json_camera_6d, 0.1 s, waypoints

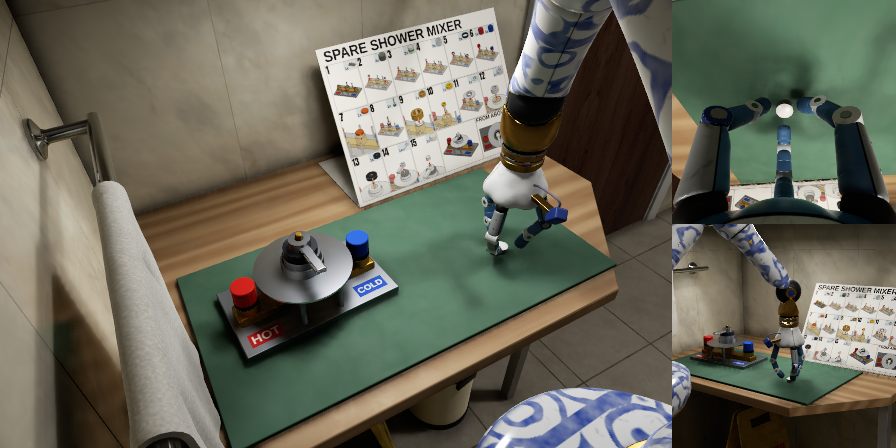R 275 24 779, 6 76 64, -98 -7 18, 35, tips 0 -25 147, 22 12 147, -22 13 147. Camera 566, -6 -77 -64
{"arm": {"position": [0.275, 0.024, 0.779], "rotation": [-0.186, 0.640, -0.745, -0.981, -0.074, 0.181], "gripper": 0.035, "thumb": [0.000, -0.025, 0.147], "index": [0.022, 0.012, 0.147], "middle": [-0.022, 0.013, 0.147]}}

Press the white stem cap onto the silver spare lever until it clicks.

{"arm": {"position": [0.275, 0.031, 0.784], "rotation": [-0.185, 0.641, -0.745, -0.981, -0.074, 0.180], "gripper": 0.034, "thumb": [0.000, -0.025, 0.146], "index": [0.022, 0.012, 0.147], "middle": [-0.022, 0.013, 0.147]}}
